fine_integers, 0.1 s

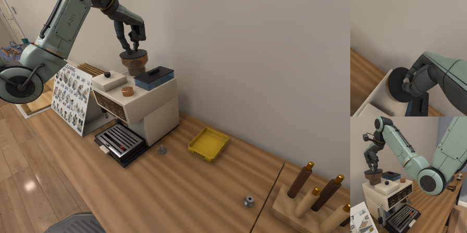R 638 -107 1109, 3 0 -100, 99 -15 3, 5, tips 20 36 148, 22 68 150, 8 52 87, -13 49 77. Camera 82 -630 1309, 68 42 -60, 49 -87 -6
63840,-10685,110895,23689,20296,379,482,1957,3620,14808,2169,6808,14977,806,5216,8689,-1317,4852,7710

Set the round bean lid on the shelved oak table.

63811,-10678,110917,23689,20296,380,0,2057,4820,14508,2369,5508,14577,806,5216,8289,-1317,4852,7410
